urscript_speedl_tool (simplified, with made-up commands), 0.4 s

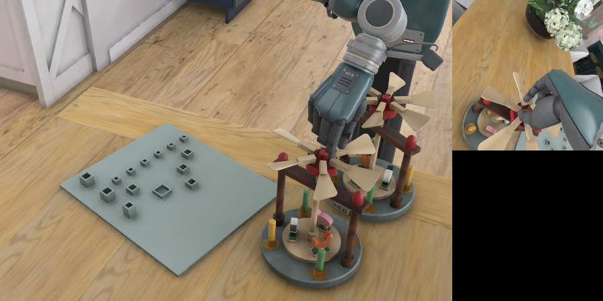R 187 592 763, -2 100 4, -66 1 -76, 7, tips 15 31 124, 16 62 126, 6 45 71, -10 39 63, -22 39 57. Base. Camera 869, 0 62 79, 100 0 0

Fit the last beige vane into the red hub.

speedl(in_tool([0.000, 0.000, -0.008, 0.02, 0.01, 0.22]), a=5)
rq_move(207)
set_thumb([-0.001, -0.013, 0.000])
set_index([-0.001, 0.013, 0.000])
set_middle([0.000, -0.003, 0.005])
set_ring([0.000, 0.002, 0.001])
set_little([0.002, 0.000, 0.004])
set_base([0.000, 0.000, 0.000])
